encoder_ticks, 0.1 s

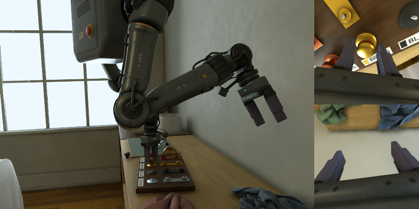R joints -24 5 30 139 -1 -99 0, 285 -480 327, 21 -39 -90, 42 86 -27, 94. L joints 39 33 -94 98 -58 -46 -112, 261 127 59, 0 0 -100, -97 -25 0, 44. Torso joints 604. Base. Camera -396 -874 448, 57 81 -9, 82 -58 -3
1774,2102,2391,3626,2038,927,2053,94,2492,2418,978,3158,1385,1530,769,44,604,0,0,2048

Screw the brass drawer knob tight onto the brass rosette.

1774,2102,2391,3626,2038,927,2053,94,2478,2422,995,3159,1384,1524,819,44,604,0,0,2048
